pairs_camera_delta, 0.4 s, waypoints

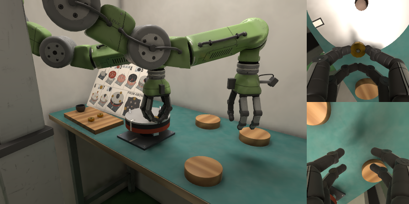R 273 58 678, 2 95 30, 3 30 -95, 49, tips 18 -33 147, 18 33 146, -18 33 147, -18 -32 147. L 12 60 791, 1 95 30, 91 -14 39, 21, tips 20 18 147, 18 -18 147, -18 -4 142, -18 5 142. Base. Camera 406, -2 -95 -30

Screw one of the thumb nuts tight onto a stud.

R: position x=+0 y=+0 z=+0 grip=+1 index index_x=+0 index_y=+0 index_z=+0 middle middle_x=+0 middle_y=+0 middle_z=+0 ring ring_x=+0 ring_y=+0 ring_z=+0 | L: position x=-2 y=+0 z=-1 rotation rx=+0.1 ry=+4.3 rz=+1.5 grip=-15 thumb thumb_x=-1 thumb_y=-30 thumb_z=-16 index index_x=+0 index_y=+39 index_z=-22 middle middle_x=+0 middle_y=+26 middle_z=-16 ring ring_x=+0 ring_y=-26 ring_z=-17 | base forward=+0 left=+0 turn_left=+0.0
